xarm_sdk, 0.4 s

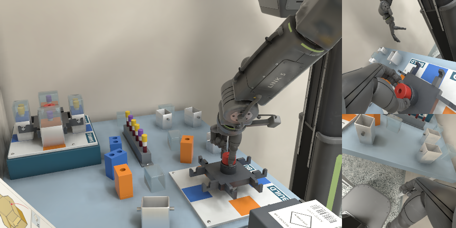R 119 -128 838, -39 22 -90, 92 1 -39, 81, tips 13 -10 103, 18 89 104, 3 90 105, -11 90 102, -24 88 86. L 248 270 911, 2 0 -100, -3 100 0, 26, tips 13 -19 104, 20 -57 105, 5 -57 105, -8 -34 55, -18 -33 49. Base. Camera 383 956 1287, 1 -93 -36, -100 -1 0
right.set_servo_cartesian([118.6, -128.1, 837.8, -156.3, -11.8, 85.4])
right.set_gripper_position(850)
right.move_thumb(12.6, -10.4, 103.3)
right.move_index(17.7, 89.0, 104.3)
right.move_middle(3.3, 89.6, 105.3)
right.move_ring(-10.5, 89.9, 102.2)
right.move_little(-23.6, 87.9, 85.7)
left.set_servo_cartesian([248.2, 270.5, 910.5, -179.9, 1.0, -178.5])
left.set_gripper_position(271)
left.move_thumb(12.9, -18.6, 104.4)
left.move_index(20.0, -56.8, 104.9)
left.move_middle(5.1, -57.0, 105.1)
left.move_ring(-8.1, -34.2, 54.8)
left.move_little(-18.2, -32.8, 49.5)
base.move(0.0, 0.0, 0.0)

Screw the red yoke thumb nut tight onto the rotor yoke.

right.set_servo_cartesian([118.4, -127.6, 837.9, -156.4, -11.8, 85.4])
right.move_thumb(12.5, -10.3, 103.3)
left.set_servo_cartesian([247.7, 270.1, 911.0, -179.8, 1.0, -201.4])
left.set_gripper_position(94)
left.move_thumb(15.9, -50.5, 92.4)
left.move_index(17.8, -41.3, 100.5)
left.move_middle(4.8, -41.0, 99.1)
left.move_ring(-8.1, -34.2, 50.8)
left.move_little(-16.6, -32.8, 46.1)
base.move(0.1, 0.0, 0.0)
